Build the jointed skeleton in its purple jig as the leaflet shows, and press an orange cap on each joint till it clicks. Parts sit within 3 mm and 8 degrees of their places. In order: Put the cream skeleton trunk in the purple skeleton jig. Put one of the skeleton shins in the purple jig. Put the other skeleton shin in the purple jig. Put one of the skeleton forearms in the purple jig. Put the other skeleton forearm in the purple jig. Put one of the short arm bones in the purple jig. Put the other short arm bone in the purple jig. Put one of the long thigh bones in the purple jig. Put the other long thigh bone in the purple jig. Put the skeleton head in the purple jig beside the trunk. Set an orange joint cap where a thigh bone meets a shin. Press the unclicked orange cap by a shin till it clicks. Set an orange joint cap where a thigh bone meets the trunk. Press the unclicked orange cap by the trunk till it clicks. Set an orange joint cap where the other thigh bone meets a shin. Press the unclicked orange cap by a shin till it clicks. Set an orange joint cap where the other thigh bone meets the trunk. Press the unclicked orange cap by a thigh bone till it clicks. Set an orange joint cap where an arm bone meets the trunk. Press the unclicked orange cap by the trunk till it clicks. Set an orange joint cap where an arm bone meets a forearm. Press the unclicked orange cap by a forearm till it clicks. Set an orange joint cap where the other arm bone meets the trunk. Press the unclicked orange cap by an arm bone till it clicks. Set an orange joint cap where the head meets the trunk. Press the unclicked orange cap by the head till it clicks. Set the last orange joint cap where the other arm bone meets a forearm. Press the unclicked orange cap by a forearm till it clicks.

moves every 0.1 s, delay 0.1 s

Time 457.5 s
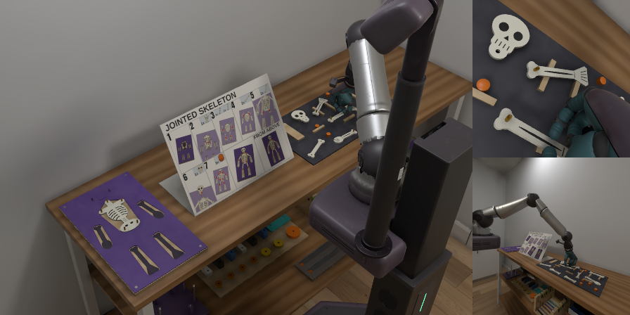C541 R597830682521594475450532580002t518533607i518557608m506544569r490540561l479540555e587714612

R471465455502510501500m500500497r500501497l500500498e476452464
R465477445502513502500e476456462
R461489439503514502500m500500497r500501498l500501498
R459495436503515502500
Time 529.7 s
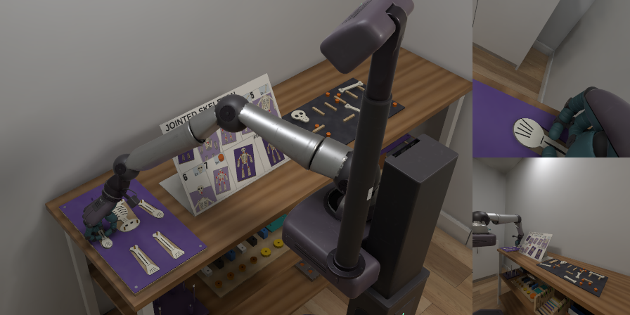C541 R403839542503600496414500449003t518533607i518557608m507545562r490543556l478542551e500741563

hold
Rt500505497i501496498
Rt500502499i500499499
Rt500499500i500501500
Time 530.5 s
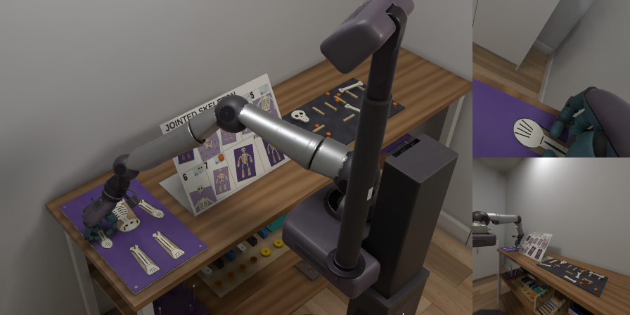C541 R403839542503600496414500449010t517529607i518561608m507545563r490543556l478542551e499742563

Rm499499508r500498507l501498506
Rm499500506r500500504l500499503
Rm500500505r500500504l500500503
Rm500500502l500500502
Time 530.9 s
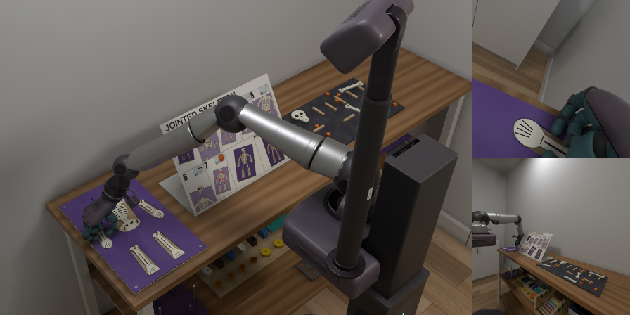C541 R403839542503600496414500449010t517529607i518564608m506544572r490541563l478540557e499742563

Rm500500502r500499503
Rr500500502
Rr500500502l501500501
hold
R502494500
R502485500i500501500
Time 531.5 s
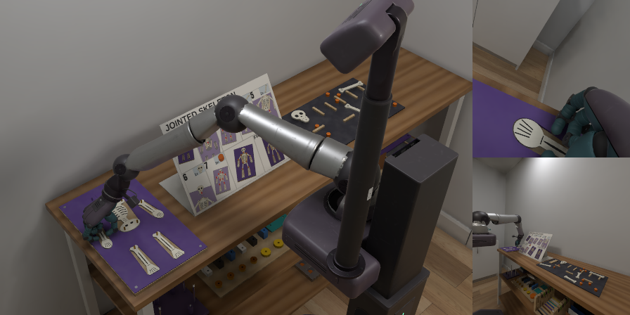C541 R403839542503600496414500449010t518529607i517564608m506543574r490541566l479540559e499742563

R505471500
R510457499500502500500
R523452497500504501500
R540455495500506500500
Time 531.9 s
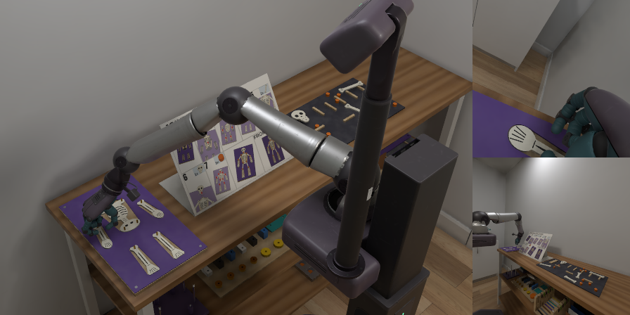C541 R405830542503600496414500450011t518529607i518565608m506543574r490541566l479540559e501735563

R557466493500508500500i500499500
R568479493500510500500
R574490497500512500500
R576496503500512500500
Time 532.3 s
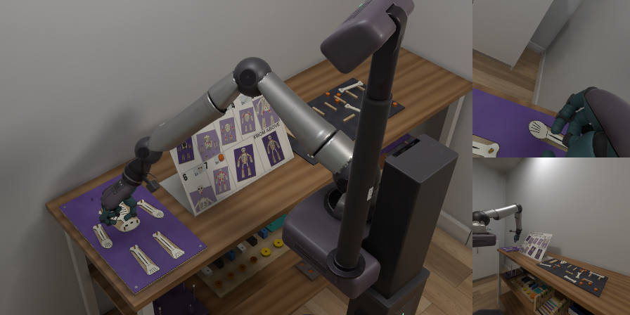C541 R422819540501600496409500458010t518529607i518565608m506543574r490541566l479540559e511715566

R576499511500513500500
R574499518500512499500
R573500524500512499500
R571500529500512499500
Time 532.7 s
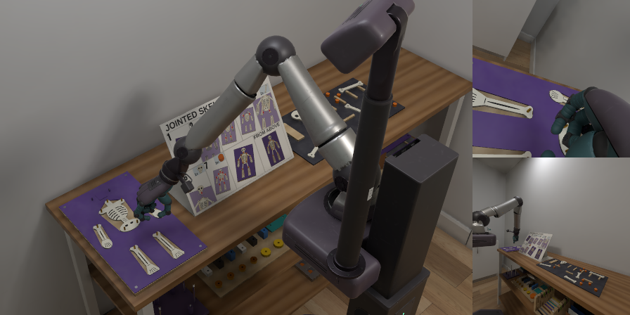C541 R445819544501600496404500471010t518529607i518565608m506543574r490541566l479540559e525703570

R570500532500513500500
R569499534501513500500
R568499536501512500500
R566499538501512500500
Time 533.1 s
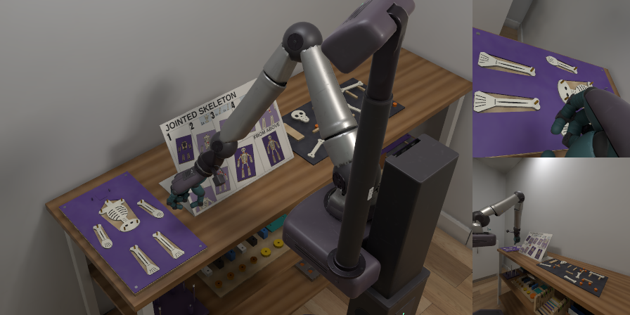C541 R468819554500600496401500485010t518529607i518565608m506543574r490541566l479540559e542697577

R565499539500512500500
R565499540500513500500
R565500540500513499500
R565500540500513499500
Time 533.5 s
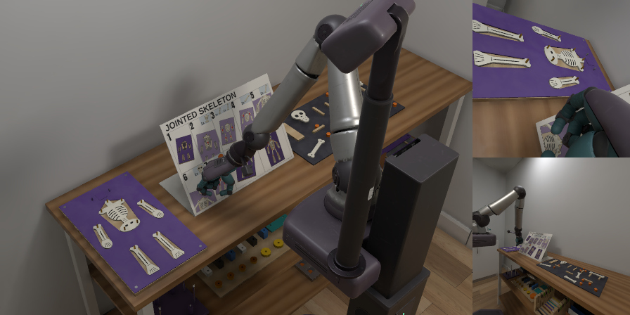C541 R488819567499600497400499499010t518529607i518565608m506543574r490541566l479540559e562695583

R564500540500512500500
R564499540500512500500
R564499541501512500500
R564499541501513500500
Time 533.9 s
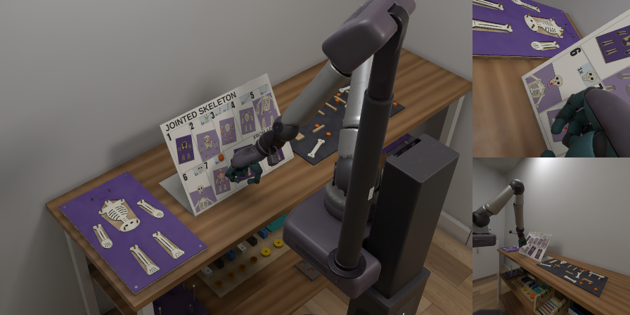C541 R509819580499600497401500513010t518529607i518565608m506543574r490541566l479540559e585696584

R564500541501513500500
R564500541500513500500
R564500541500512499500
R564500541500512499500
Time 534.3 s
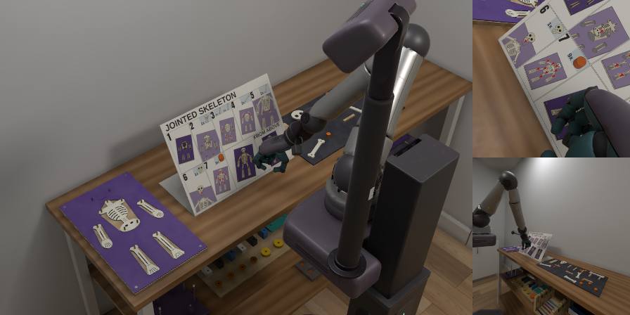C541 R529819594499600498404499527010t518529607i518565608m506543574r490541566l479540559e608698578

R563501542501513499500
R563502542501513500500
R562502543501513500500
R561503544500513500500e531515479
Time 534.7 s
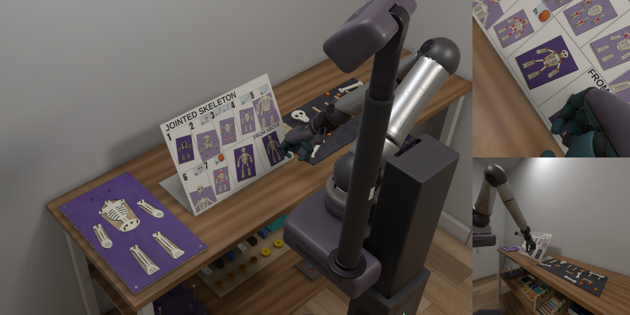C541 R549819608499600498408500540010t518529607i518565608m506543574r490541566l479540559e625703569

R560503545500513500500
R559504546500513499500
R559505547501512499500
R558505548501512499500
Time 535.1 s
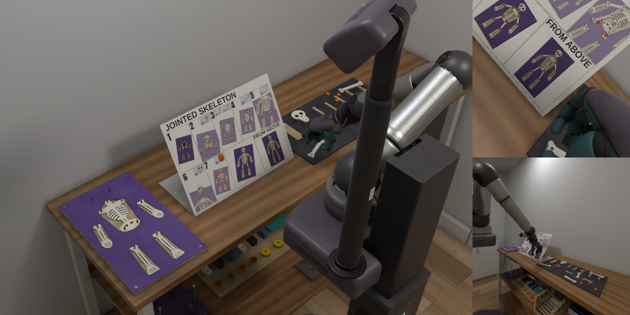C541 R569821623499600498415500553010t518529607i518565608m506543574r490541566l479540559e634708563

R557506548501513499500
R556506549501513500500
R555507550501513500500
R555508550500513499500
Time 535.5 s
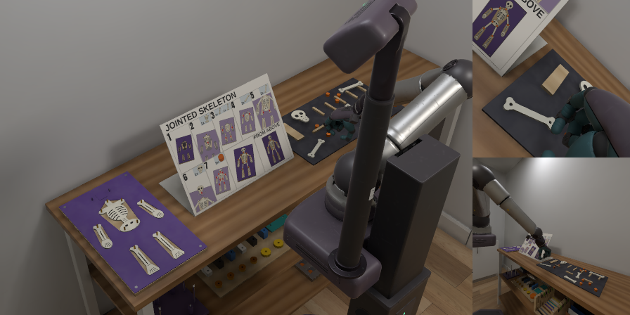C541 R587823639499600499423499564010t518529607i518565608m506543574r490541566l479540559e639714562

R554509551500513499500
R553509551501512499500
R552509552501512499500
R551509551501511499500
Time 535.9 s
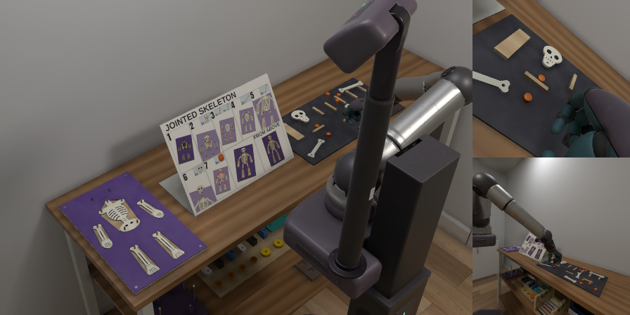C541 R605825656499600500433500574010t518529607i518565608m506543574r490541566l479540559e640722567

R547508548501510499500
R542508543
R535506535500504499500
R527505526
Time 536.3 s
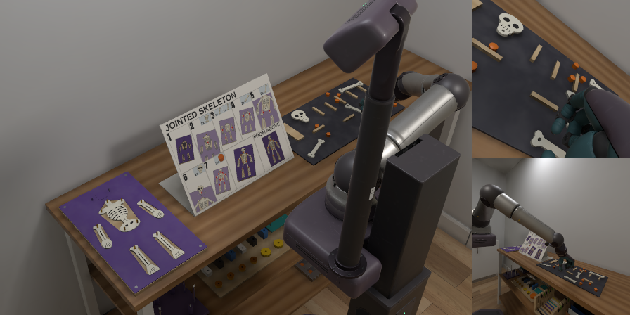C541 R620828671499600500441500580010t518529607i518565608m506543574r490541566l479540559e639732574

R518503517
R510501509501501500500
hold
hold
